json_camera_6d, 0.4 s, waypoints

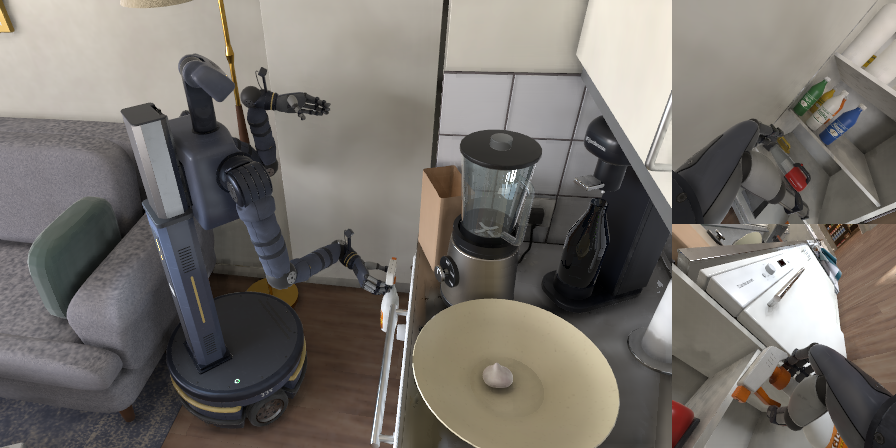R 183 184 1665, 97 21 -7, -18 59 -79, 53, tips 15 13 124, 20 81 125, 4 80 125, -13 79 122, -27 77 110. L -69 -373 1618, 73 57 -37, -66 46 -59, 96, tips 15 12 123, 21 -106 124, 4 -106 125, -13 -107 122, -28 -104 102. Camera 1728, -5 -81 -59
{"right": {"position": [0.183, 0.184, 1.665], "rotation": [0.126, -0.781, -0.612, -0.185, 0.588, -0.788], "gripper": 0.053, "thumb": [0.015, 0.013, 0.124], "index": [0.020, 0.081, 0.125], "middle": [0.004, 0.080, 0.125], "ring": [-0.013, 0.079, 0.122], "little": [-0.027, 0.077, 0.110]}, "left": {"position": [-0.069, -0.373, 1.618], "rotation": [0.164, -0.682, -0.713, -0.660, 0.461, -0.593], "gripper": 0.096, "thumb": [0.015, 0.012, 0.123], "index": [0.021, -0.106, 0.124], "middle": [0.004, -0.106, 0.125], "ring": [-0.013, -0.107, 0.122], "little": [-0.028, -0.104, 0.102]}}

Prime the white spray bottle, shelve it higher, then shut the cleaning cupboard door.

{"right": {"position": [0.181, 0.156, 1.646], "rotation": [0.124, -0.782, -0.610, -0.185, 0.586, -0.789], "gripper": 0.037, "thumb": [0.019, 0.025, 0.123], "index": [0.022, 0.074, 0.124], "middle": [0.004, 0.079, 0.125], "ring": [-0.012, 0.077, 0.122], "little": [-0.027, 0.078, 0.110]}, "left": {"position": [-0.072, -0.399, 1.600], "rotation": [0.163, -0.682, -0.713, -0.660, 0.461, -0.593], "gripper": 0.096, "thumb": [0.015, 0.012, 0.123], "index": [0.021, -0.106, 0.124], "middle": [0.004, -0.106, 0.125], "ring": [-0.013, -0.107, 0.122], "little": [-0.028, -0.104, 0.102]}}
